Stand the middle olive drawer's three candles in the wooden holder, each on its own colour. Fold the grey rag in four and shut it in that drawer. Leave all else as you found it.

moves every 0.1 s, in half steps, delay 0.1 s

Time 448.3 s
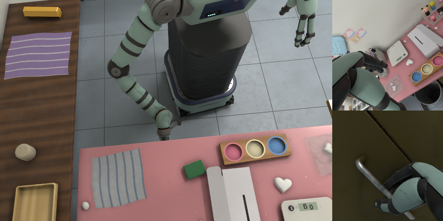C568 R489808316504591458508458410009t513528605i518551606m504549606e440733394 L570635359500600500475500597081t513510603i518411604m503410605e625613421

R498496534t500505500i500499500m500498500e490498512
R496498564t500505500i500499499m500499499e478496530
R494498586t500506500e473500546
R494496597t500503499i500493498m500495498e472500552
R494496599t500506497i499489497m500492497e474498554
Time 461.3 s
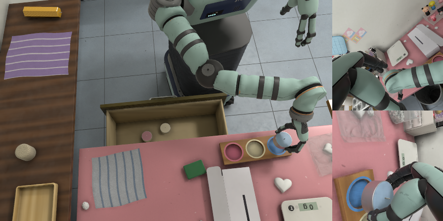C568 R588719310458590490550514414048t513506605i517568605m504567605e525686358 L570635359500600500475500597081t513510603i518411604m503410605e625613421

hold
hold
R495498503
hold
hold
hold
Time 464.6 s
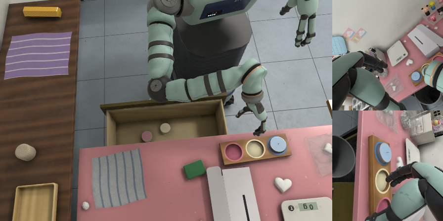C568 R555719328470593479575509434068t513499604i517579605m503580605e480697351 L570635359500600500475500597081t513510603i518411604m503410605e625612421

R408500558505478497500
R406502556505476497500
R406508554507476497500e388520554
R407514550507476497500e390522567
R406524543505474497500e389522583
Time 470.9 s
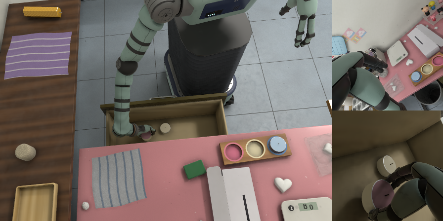C568 R459824351503599487594501533048t513508605i518569605m503568605e443742407 L570635359500600500475500597081t513510603i518411604m503410605e625612421

R502390502500504498500
R502390502500506498500
R502390500500508498500
R504390501501508496500
R512392500501508496500
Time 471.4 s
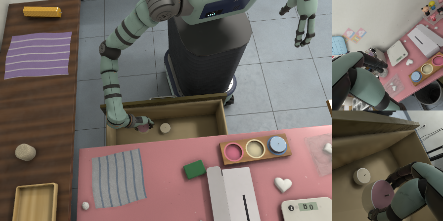C568 R459794351503599486596501528048t513508605i518569605m503568605e427730416 L570635359500600500475500597081t513510603i518411604m503410605e625612421

R521394498500510498500
R531394496500512498500e473458501
R541398498500514498500e478462496
R549402497500516498500t500521497m501494499e480462488
R556406494500516498500e483462481
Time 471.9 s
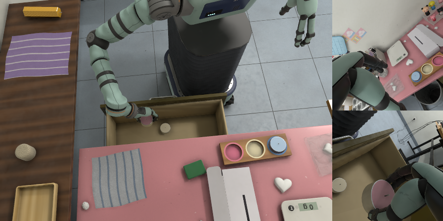C568 R469767350501599486599501516048t513508605i518569605m503568605e419717417 L570635359500600500475500597081t513510603i518411604m503410605e625613421

R560408495500516498500e489462473
R560406495500518498500e492460468
R562406495500518498500e493458462
R562408495500516498500
R560408495500516500500
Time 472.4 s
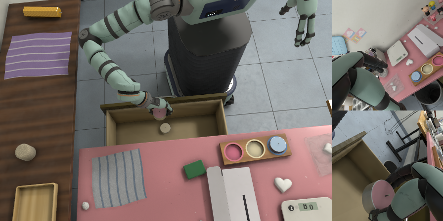C568 R485743348499599486600501500048t512508604i518569605m503568605e416705408 L570635359500600500475500597081t513510603i518411604m503410605e625612421

R560410493498518500500
R565414490498518498500t502520497
R571418481498520498500e522444429
R575432467498522498500e536462417
R580448454500522498500e552490406
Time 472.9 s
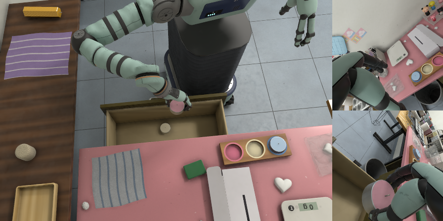C568 R504722344496599486598501481048t512508604i518569605m503568605e421689390 L570635359500600500475500597081t513510603i518411604m503410605e625613421

R582466440500522498500
R582482434498522498500
R582492432496522497500
R580496430496520499500
R581496428496520499500
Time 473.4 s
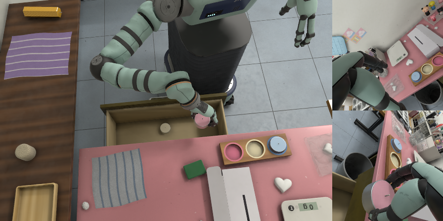C568 R525718326494599488592501462048t512508604i518569605m503568605e442694366 L570635359500600500475500597081t513510603i518411604m503410605e625613421

R581498428496522497500
R580498430496522499500t503521497
R578498433498520500500
R563498445498516500500
R546498460496512499500
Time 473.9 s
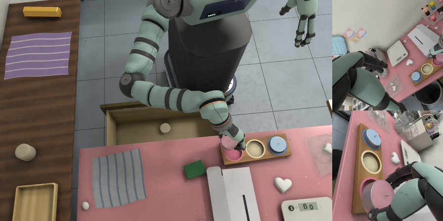C568 R546719307492599490584502445048t514508604i518569605m503568605e466696354 L570635359500600500475500597081t513510603i518411604m503410605e625613421

R524496480496508499500
R507496495
R502496500
hold
R500500502
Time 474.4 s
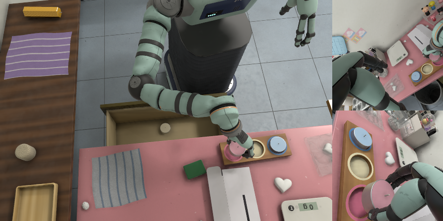C568 R549719304492599489582500442048t514508604i518569605m503568605e470696352 L570635359500600500475500597081t513510603i518411604m503410605e625613421

R500518500
R498534500
R498532500e505530507
R500522502
R502514502
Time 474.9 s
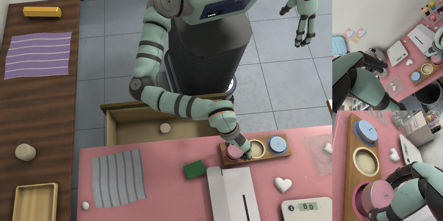C568 R549726304492599489582500442048t514508604i518569605m503568605e470701354 L570635359500600500475500597081t513510603i518411604m503410605e625612421

R502510502t500520497
R500508502
R500510502
R500510502
R500510502
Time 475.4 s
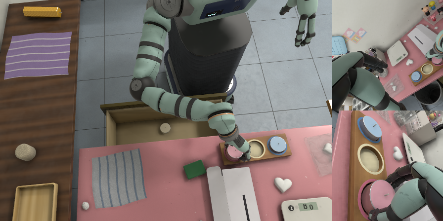C568 R549729304492599489582500442048t513508604i518569605m503568605e470703354 L570635360500600500475500597081t513510603i518411604m503410605e625612421

hold
R500506500
hold
hold
R499504504
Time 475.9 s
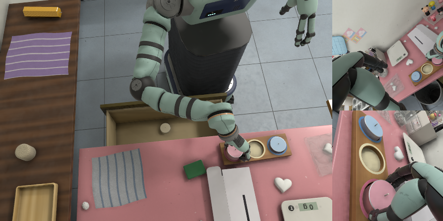C568 R549730304492599488582500442048t512507604i518568605m503567605e470703355 L570635360500600500475500597081t513510603i518411604m503410605e625613421

R501504506
Rt503522497m500495500
hold
hold
hold
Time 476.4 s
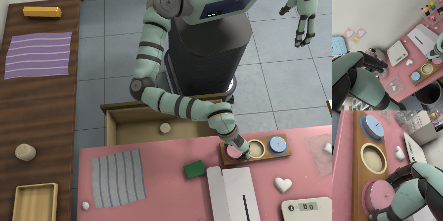C568 R549730304492599489582500442048t513508604i517568605m503568605e469703355 L570635359500600500475500597081t513510603i518411604m503410605e625612421

Rt502516498i500491499m500496499
R502496502t501505500i500497500m500499500
Rt500499500i500501500m500501500
R500492502t500499500i500501500m500501500
R499464504t500498500i500502500m500502500
R496436509500498500500t500498500i500502500m500503500
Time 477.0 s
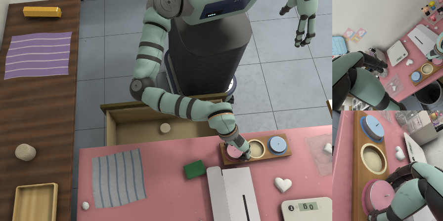C568 R549729304492599489582500442052t513506604i518570605m503569606e470702354 L570635359500600500475500597081t513510603i518411604m503410605e625612421

R479440537500490500500t500495500i500506500m500507500
R457458565502480498500t500493500i500509500m500510500
R446478581502476498500t500495500
R441494587504474499500
R440500591504472499500
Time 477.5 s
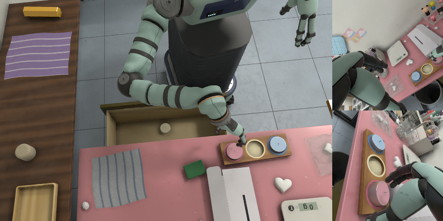C568 R539718319495599488589499455068t513499604i518579605m503579606e453697359 L570635359500600500475500597081t513510603i518411604m503410605e625612421

R442502591504472501500
R442502591506472501500
R440504591506472499500e432492558
R439514586506470499500e433494567
R438526580506468501500e436492571
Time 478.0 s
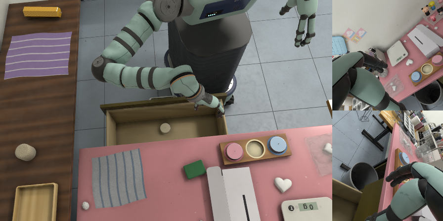C568 R523720343499599489598499480069t513499604i518580605m503580606e432694376 L570635359500600500475500597081t513510603i518411604m503410605e625613421

R436546567506468501500e446502573
R437564551506470501500e456518571
R443578534506472501500
R447588521506472503500
R451594513504474503500
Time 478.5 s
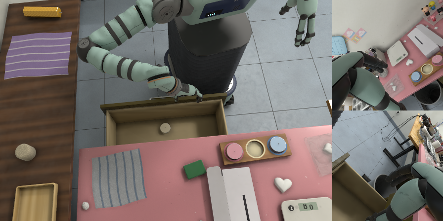C568 R506737356501600493600499508069t513499604i518580605m503580606e421699394 L570635359500600500475500597081t513510603i518411604m503410605e625612421

R453592510502476502500
R453590510502476502500
R453592510504476503500e508552524
R455592510504476503500
R458592508502476502500
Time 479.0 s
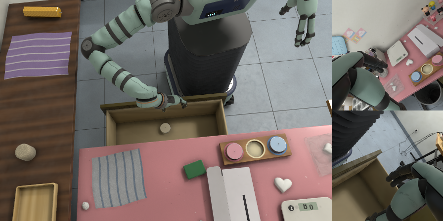C568 R493763359502600497595499532069t513499604i518580605m503580606e421713402 L570635359500600500475500597081t513510603i518411604m503410605e625613421

R464594507502480502500
R470596507501482504500
R479598504499484504500
R487600504500486502500
R493600503500488502500
